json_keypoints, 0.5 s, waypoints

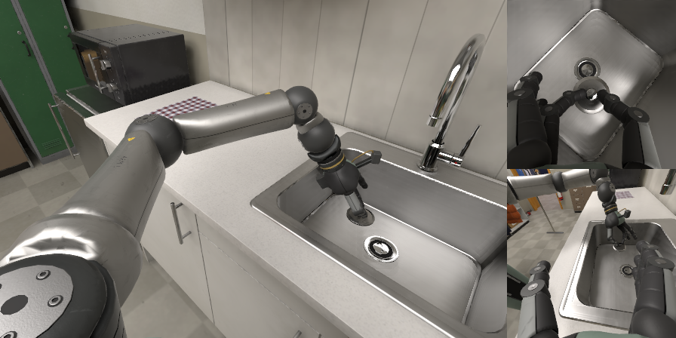R 582 -59 1088, -18 92 -36, 98 18 -4, 126, tips 0 -75 145, 23 74 147, 0 74 147, -23 74 147. L 664 216 896, 32 -47 -82, -81 -59 2, 15, tips 0 18 144, 23 -79 145, 0 -15 146, -23 -79 145. Camera 120 61 1374, 59 56 -58, 69 -73 0
{"right": {"points": [604.6, -168.6, 1131.3, 510.7, -72.1, 1091.1, 654.2, -45.4, 1085.5], "thumb": [0.0, -75.3, 145.1], "index": [23.0, 73.6, 146.7], "middle": [0.0, 73.6, 146.7], "ring": [-23.0, 73.6, 146.7]}, "left": {"points": [625.1, 271.9, 994.8, 650.1, 205.6, 896.4, 678.0, 226.1, 895.8], "thumb": [0.0, 17.5, 144.3], "index": [23.0, -79.0, 144.6], "middle": [0.0, -14.9, 146.1], "ring": [-23.0, -79.0, 144.6]}}

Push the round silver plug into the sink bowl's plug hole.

{"right": {"points": [604.4, -168.6, 1131.4, 510.6, -72.1, 1091.1, 654.1, -45.5, 1085.7]}, "left": {"points": [654.3, 245.1, 936.1, 687.3, 184.3, 837.5, 703.4, 197.0, 837.2], "thumb": [0.0, 6.1, 140.1], "middle": [0.0, 4.0, 138.1]}}
